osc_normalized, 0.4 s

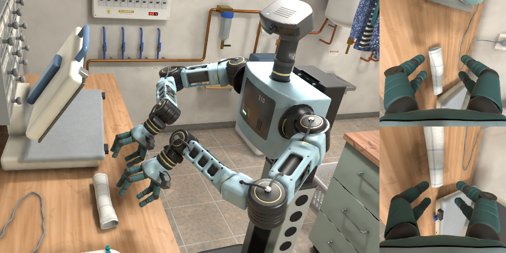R 546 -86 130, 67 0 -74, 74 -1 67, 49, tips 19 -33 131, 19 33 131, -19 33 131, -19 -33 131. L 551 107 129, 67 0 -74, 74 -1 67, 66, tips 19 41 131, 19 -41 131, -19 -41 131, -19 41 131. Base. Camera 733 912 845, -34 -80 -49, -94 33 11

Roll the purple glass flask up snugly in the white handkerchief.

done
